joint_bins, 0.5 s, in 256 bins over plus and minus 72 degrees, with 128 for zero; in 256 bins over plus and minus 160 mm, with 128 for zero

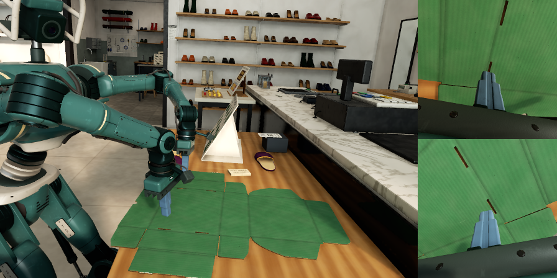R joints 105 35 -121 103 -80 57 -104, 460 -127 62, 5 15 -99, -25 -96 -15, 0. L joints 98 45 -112 106 -85 65 -118, 446 168 61, 2 -14 -99, 5 -99 14, 0. Torso joints 354. Base. Camera 675 -894 484, -13 96 -26, 99 15 5

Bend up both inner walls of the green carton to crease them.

131 147 127 109 133 147 69 2 137 151 123 116 131 143 94 0 128 128 128 128
